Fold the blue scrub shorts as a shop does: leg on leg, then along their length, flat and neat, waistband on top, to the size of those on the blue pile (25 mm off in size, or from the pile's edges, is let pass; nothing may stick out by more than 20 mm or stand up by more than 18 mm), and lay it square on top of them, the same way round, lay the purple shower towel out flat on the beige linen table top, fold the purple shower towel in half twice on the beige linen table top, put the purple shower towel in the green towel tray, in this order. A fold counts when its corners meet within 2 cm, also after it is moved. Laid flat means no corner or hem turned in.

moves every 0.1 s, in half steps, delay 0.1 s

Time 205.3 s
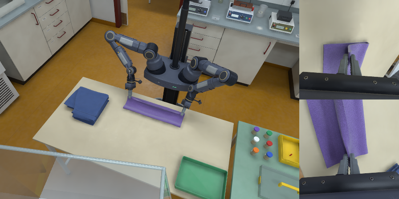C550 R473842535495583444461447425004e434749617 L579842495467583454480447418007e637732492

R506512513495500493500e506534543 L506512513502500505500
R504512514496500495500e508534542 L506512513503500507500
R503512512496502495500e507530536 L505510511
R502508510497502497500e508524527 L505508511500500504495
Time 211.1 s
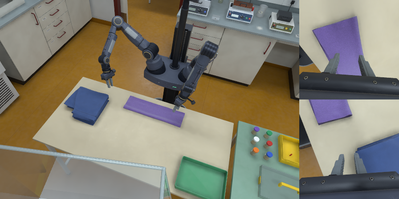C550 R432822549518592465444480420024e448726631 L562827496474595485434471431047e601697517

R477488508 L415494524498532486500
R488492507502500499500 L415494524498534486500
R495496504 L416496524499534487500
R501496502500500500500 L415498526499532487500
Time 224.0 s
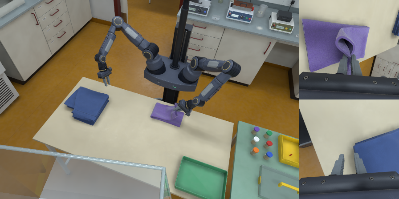C550 R428820550519592465444481420024e447727632 L564830496438575522429434526008e639719501

L516520497501500508500
L514518496501500506500
L514514496502500504500
L510510498502500504500
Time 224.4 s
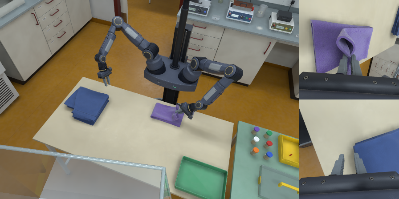C550 R428820550519592465444481420024e447727632 L568835495435572523432431525008e645727499

L506506499502500504500
L504504500
hold
L503500501
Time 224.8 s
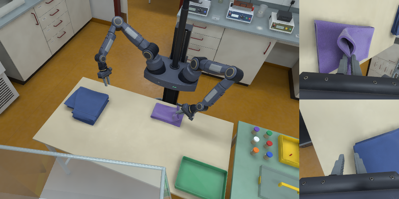C550 R428820550519592465444481420024e447727632 L569836495434571524434430525008e647729498

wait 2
L503500501
L504504500
L506508499501500502500
L508512499
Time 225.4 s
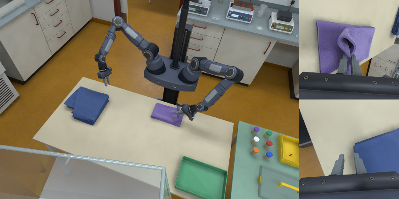C550 R428820550519592465444481420024e447727632 L569837494434571524434430525008e647730498

L511516500501500502500
L513518499
L512516497502500504500
L510512498
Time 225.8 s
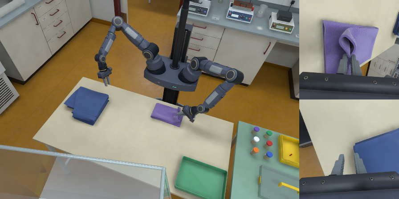C550 R428820550519592465444481420024e447727632 L571841494433570525434429524008e649733497

L508510499
L506506499
hold
hold
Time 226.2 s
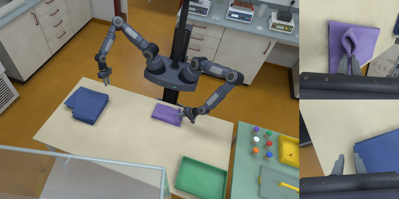C550 R428820550519592465444481420024e447727632 L573843493432569525435428524008e650736497

hold
L501498502498500501522
hold
L501496502500502500500
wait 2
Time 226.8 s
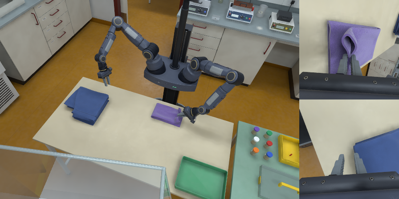C550 R428820550519592465444481420024e447727632 L573843493433570525435428525011e650736497

L503498501
L506494499
L512492497
L519486494
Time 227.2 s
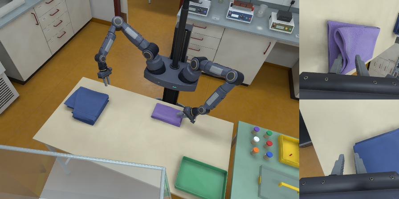C550 R428820550519592465444481420024e447727632 L573842493433570525435428525030e650735497

L527480492
L536474488
L539472489
L535470489496498495500
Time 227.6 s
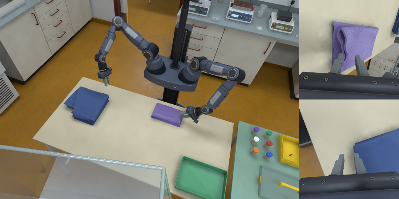C550 R428820550519592465444481420024e447727632 L579838491433570525435428525030e652731501

L527472492493498488500
L524472494489498481500
L519474494488496479500
L514478496489496481500
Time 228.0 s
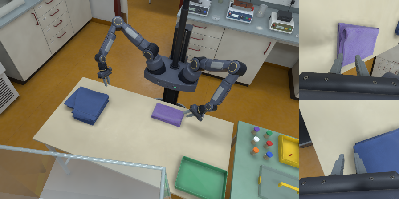C550 R428820550519592465444481420024e447727632 L585832489439576521429435527030e650721506

L510484498491498484500
L506490499494500492500
L504494500498500495500
hold
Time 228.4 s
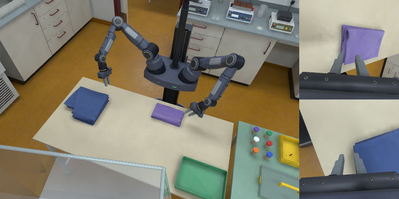C550 R428820550519592465444481420024e447727632 L587828488447584514422446530030e645713510

hold
hold
R506498499500502500536 L499500503497500499530
R510498498500504500500 L497502503497500497500
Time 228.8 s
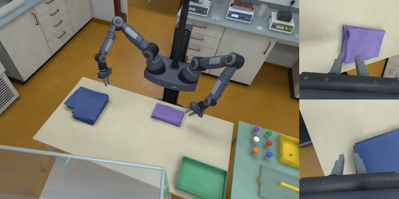C550 R428820550519592465443481420024e447727632 L587828488449585514421447530030e645712510

R518498496501506497500 L495506504496498495500
R525498493503508497500 L493508505495498493500
R536498488503512497500 L490512507492498491500
R544498485503516497500 L487514506488498488500
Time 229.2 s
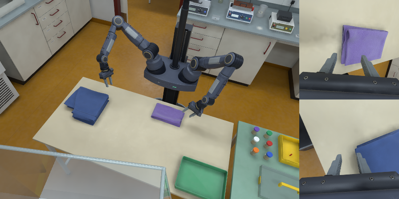C550 R432820548519592466439484423044e448725630 L586830488452587510418452531060e643711510

R553500481505520496500 L484516509487496486500
R560500478504522494500 L482518508486496484500
R568500476506524493500 L480518509486496484500
R575500476506526493500 L482518508486496484500
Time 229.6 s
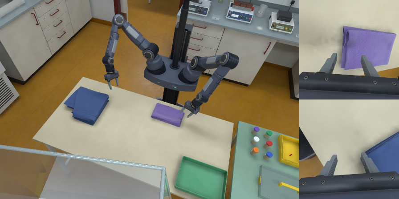C550 R444820544517592466427488433060e450719625 L582834490462592500413464533060e634709507

R577500472506528493500 L484516509487498486500
R573500472505526491500 L486514508488498488500
R574500474505526491500 L489512505489498490500
R576502473508528492500 L492508506492498492500
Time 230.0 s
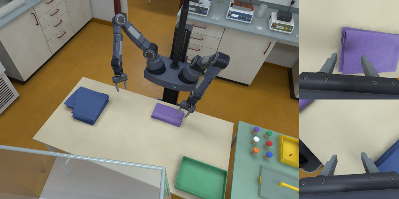C550 R460820537515593467414496449060e453710613 L578838492472595490409476534060e619707505

R577502472508528492500 L495504504496498495500
R574502474506526493500e518480431 L499504503497500497500
R574502474505528491500e523482429
R575504471505528491500e533482420
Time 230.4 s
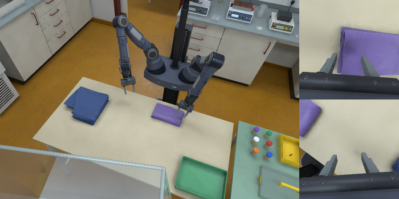C550 R476821531514594468405503468060e457704597 L577839492475596486408481534060e611707504

R577506471506528493500e538484418
R575506471506528493500
R577508472508528492500
R577510472508528492500
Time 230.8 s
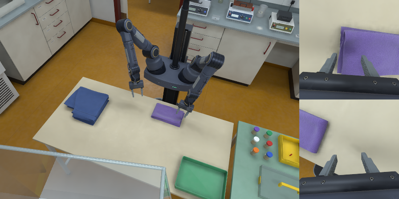C550 R492823524512595470401509489060e466700579 L577839492475596486408481534060e611707504

R577514471506528493500e587488409
R575516471506528493500e586496418
R576518473506528493500e557512431
R572520475506528493500e528526440
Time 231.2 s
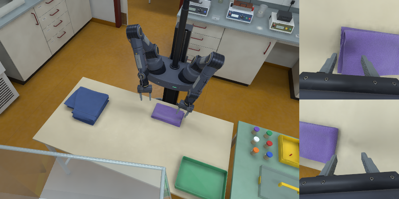C550 R509827517511595472402514510060e483698560 L577839492475596486408481534060e611707504

R566522475504528494500e520530445
R558524479504524494500
R551524482502518495500
R542526486501512497500
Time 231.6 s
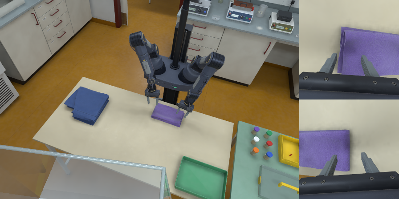C550 R523832512510596474406518529060e489704548 L577839492475596487408481534060e611707504

R531526491501508497500
R525524493
R516516497499502498500
R508508499499502498500 L499498503
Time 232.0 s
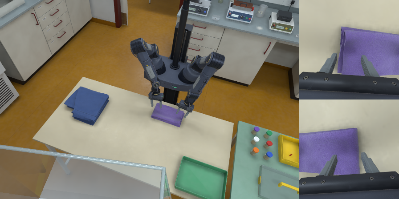C550 R530838509510596474408519534060e491711539 L577839492475596487408481534060e611707504

R503502501500502500500
hold
R501500502
hold
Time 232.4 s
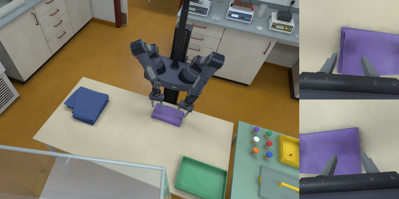C550 R530838509510596474408519535060e491712538 L577839492475596487408481534060e611707504

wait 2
R499500503
R497500503 L498498501
hold
L499500503
hold
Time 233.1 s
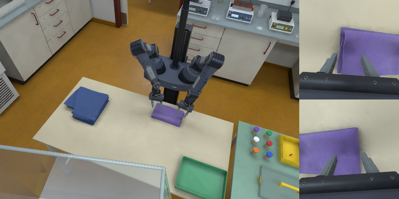C550 R530839509510596474408519535060e490713538 L577839492475596487408481534060e611707505

hold
L504498505501500497500
L510498507
L516498511500500496500
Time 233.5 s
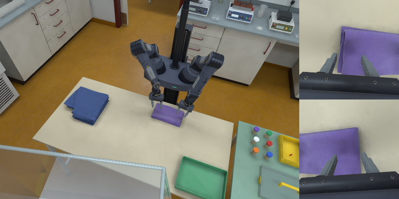C550 R530839509510596474408519535060e490713538 L577839492476596487408481534060e610707505

L524500516501500493500
L530502519502500490500
L534506522504500489500
L532508523505502487500
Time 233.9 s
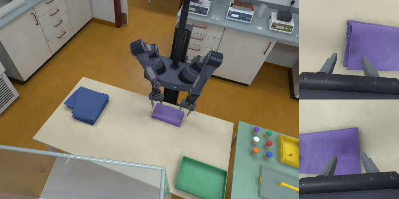C550 R530839509510596474408519535060e491713538 L583839496481598488407486534060e609705506

L529510522505502487500
L523514518503500488500
L516518517502500490500
L510522513502500495500
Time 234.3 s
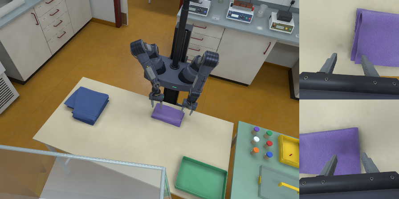C550 R530839509510596474408519535060e491713538 L589842500490599492406494535060e603706506

L507526510501500497500
L505522507
L502512504
hold
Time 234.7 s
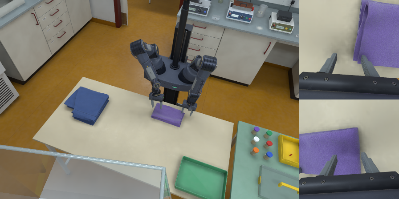C550 R530839509510596474408519535060e491713538 L590847501492599492406495535060e600711501

hold
L501500502
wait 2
L499500503
L499502503
L501504502
